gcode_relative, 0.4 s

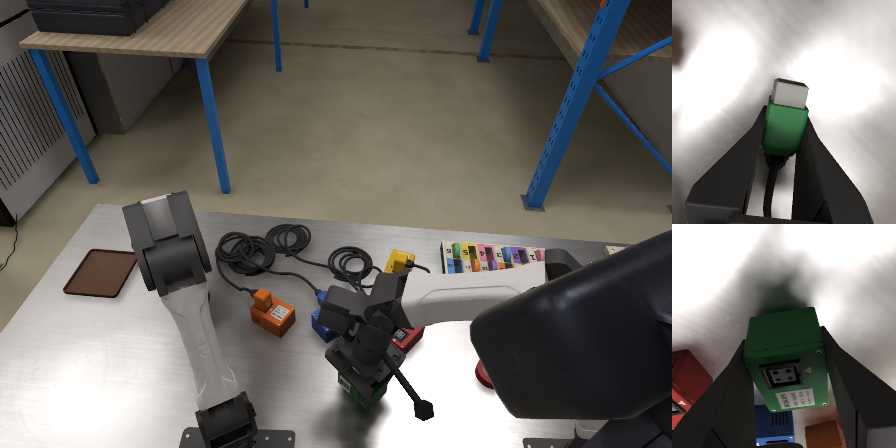R 156 58 42, 9 12 -99, -72 69 2, 55. L 295 418 26, -28 -17 -95, -48 88 -2, 26. Camera -239 135 817, 73 1 -68, 2 -100 2

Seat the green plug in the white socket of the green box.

T1 G91 G1 X-0.5 Y28.6 Z49.7 A5.5 B10.3 C-7.3 S44.8
T2 G91 G1 X-4.2 Y-17.3 Z42.6 A5.1 B-6.4 C4.4 S16.1
